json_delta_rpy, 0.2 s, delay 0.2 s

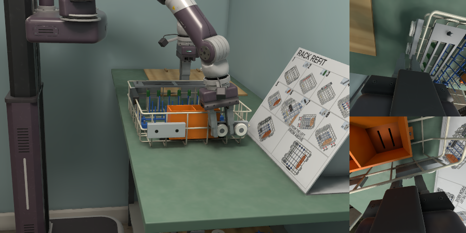R 443 -576 58, 18 -1 -98, 98 2 18, 34. L 422 -153 103, 0 2 -100, 3 -100 -2, 18. Base. Camera 94 -1662 459, 18 93 -31, 98 -18 4

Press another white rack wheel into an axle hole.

{"right": {"position": {"x": -0.2, "y": -6.0, "z": 1.0}, "grip": 0.26}, "left": {"position": {"x": -0.1, "y": 4.0, "z": -0.1}, "grip": 0.22}}
